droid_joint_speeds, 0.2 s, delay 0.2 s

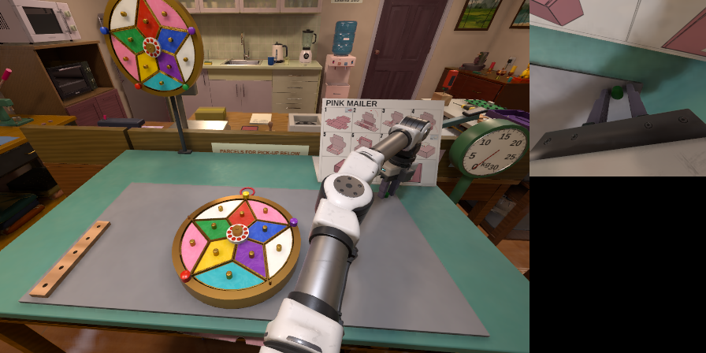R joints 14 99 93 34 82 95 109, 846 -359 882, 0 0 -100, 40 -91 0, 31. Torso joints 533. Base. Head 4 35. Camera 258 6 1342, 82 6 -57, 7 -100 0

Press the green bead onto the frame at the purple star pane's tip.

[0.00, 0.00, 0.00, 0.00, 0.00, 0.00, 0.00, 1.00, 0.000, 0.000, 0.000, 0.00, 0.00, 0.00]
